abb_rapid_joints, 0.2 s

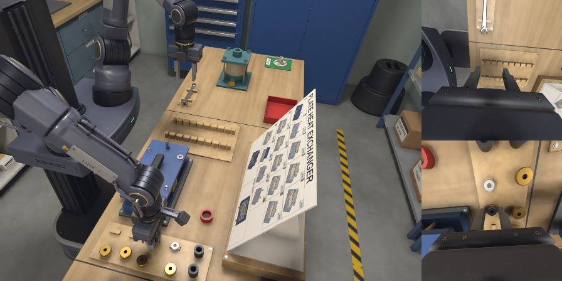R joints 35 34 16 96 -37 49 1, 453 -393 30, 0 0 -100, 0 -100 0, 31. L joints -41 12 -24 111 -16 65 115, 371 155 202, 0 0 -100, 100 0 0, 50. Torso joints 481. Base. Camera 668 -753 756, -15 72 -67, 97 24 4
T_ROB_R: MoveAbsJ [35.2,34.2,15.8,95.6,-36.9,49.3,1.4], vmax, fine, tool0;
T_ROB_R: g_MoveTo 30.7;
T_ROB_L: MoveAbsJ [-40.6,11.6,-23.8,111.4,-16.2,64.7,114.9], vmax, fine, tool0;
T_ROB_L: g_MoveTo 49.9;
Set_torso [481.4];
Set_base [0.0,0.0,0.0];

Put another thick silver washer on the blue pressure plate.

T_ROB_R: MoveAbsJ [35.0,34.6,15.4,95.7,-37.3,48.9,1.8], vmax, fine, tool0;
Set_base [0.1,0.0,0.0];
